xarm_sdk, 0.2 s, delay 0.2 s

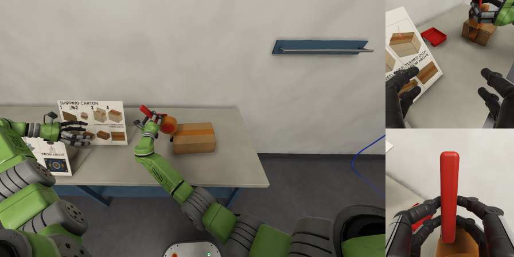R 705 194 251, 100 2 0, 2 -81 58, 15, tips 18 -16 145, 18 15 145, -18 13 145, -18 -17 146. L 594 513 244, 46 -64 -61, -81 -59 0, 100, tips 18 58 147, 18 -58 146, -18 -58 147, -18 58 147. Base. Head -3 44. Camera 117 0 713, 72 -4 -70, -5 -100 0
right.set_servo_cartesian([705.0, 194.0, 250.7, 90.0, -54.4, 91.3])
right.set_gripper_position(99)
right.move_thumb(18.3, -15.6, 145.4)
right.move_index(18.4, 15.1, 145.3)
right.move_middle(-18.4, 13.5, 145.3)
right.move_ring(-18.4, -17.4, 146.2)
left.set_servo_cartesian([594.0, 513.5, 244.5, 179.9, -52.0, -53.9])
left.set_gripper_position(673)
left.move_thumb(18.2, 58.0, 147.0)
left.move_index(18.4, -57.8, 146.4)
left.move_middle(-18.4, -58.0, 146.6)
left.move_ring(-18.4, 58.0, 146.7)
base.move(0.0, 0.0, 0.0)
head.move(-3.1, 44.0)

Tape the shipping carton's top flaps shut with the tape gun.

right.set_servo_cartesian([704.8, 210.9, 255.7, 90.2, -53.3, 91.1])
right.set_gripper_position(3)
right.move_thumb(17.9, 17.7, 125.4)
right.move_index(19.4, -27.8, 116.3)
right.move_middle(-18.4, -27.1, 117.7)
right.move_ring(-17.4, 30.0, 113.4)
left.set_servo_cartesian([594.1, 513.5, 244.5, 179.8, -52.1, -53.9])
left.move_thumb(18.2, 58.1, 147.0)
left.move_index(18.4, -58.1, 146.4)
left.move_middle(-18.4, -58.3, 146.6)
base.move(0.0, -0.1, 0.0)
